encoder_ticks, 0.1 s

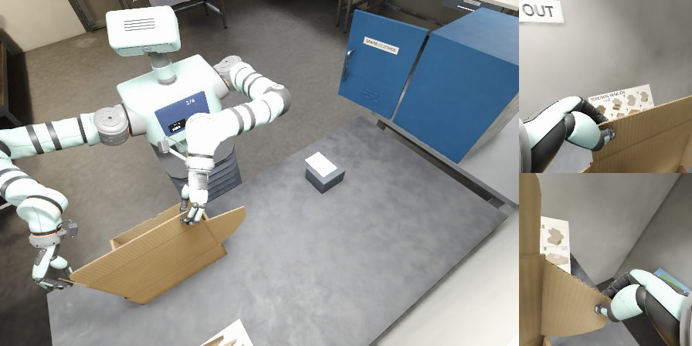R joints 70 111 -65 118 90 -82 131, 447 -483 281, 31 14 -94, 43 -90 1, 0, tips 12 35 104, 17 43 105, 4 47 105. L joints 101 25 -58 80 85 -74 115, 528 -166 399, -2 -67 -74, -100 3 0, 0, tips 13 -37 102, 16 -46 104, 4 -47 104. Torso joints 295. Base. Camera 884 -138 925, -54 28 -79, 54 84 -7
2850,3306,1305,3395,3068,1119,3535,0,12,35,104,17,43,105,4,47,105,3201,2328,1387,2961,3017,1207,3362,0,13,-37,102,16,-46,104,4,-47,104,295,0,0,2048

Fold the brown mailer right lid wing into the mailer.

2849,3297,1305,3395,3068,1108,3559,0,23,63,88,16,26,96,4,31,96,3204,2316,1382,2953,3009,1208,3371,0,18,-58,91,16,-29,96,4,-39,100,294,0,0,2048
